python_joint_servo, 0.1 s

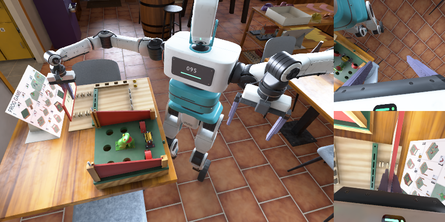R joints 75 86 -75 72 -91 89 -56, 377 -643 183, 0 -1 -100, 67 -75 1, 8. L joints -6 125 36 116 -47 96 -139, 319 304 419, 0 0 -100, 0 100 0, 128. Torso joints 385. Base. Camera 826 232 939, -61 -32 -73, -48 88 2
right.servo_j([1.308, 1.502, -1.310, 1.257, -1.592, 1.560, -0.976])
right.gripper.move(0.008)
left.servo_j([-0.108, 2.177, 0.623, 2.023, -0.820, 1.674, -2.419])
left.gripper.move(0.128)
torso.move(0.385)
base.move(0.000, 0.000, 0.000)

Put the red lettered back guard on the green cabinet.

right.servo_j([1.406, 1.461, -1.333, 1.351, -1.603, 1.637, -0.845])
right.gripper.move(0.000)
left.servo_j([-0.107, 2.175, 0.622, 2.024, -0.820, 1.673, -2.420])
